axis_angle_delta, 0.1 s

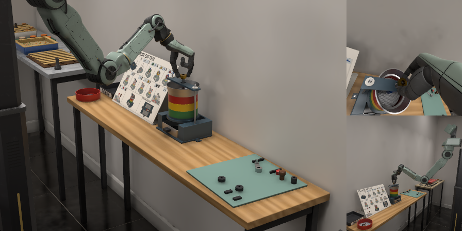R 727 148 277, 2 -2 -100, 91 -41 2, 14, tips 20 33 148, 20 78 150, 9 54 76, -14 51 68. Base. Camera -581 -1855 966, 50 79 -35, 85 -53 0

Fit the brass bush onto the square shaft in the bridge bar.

position: 0.0 -0.1 -0.5; gripper: 0.0; thumb: 0.1 1.2 -0.2; index: 0.2 -1.1 -0.3; middle: 0.0 0.0 0.0; ring: 0.0 0.0 0.0
base: 0.0 0.0 0.0
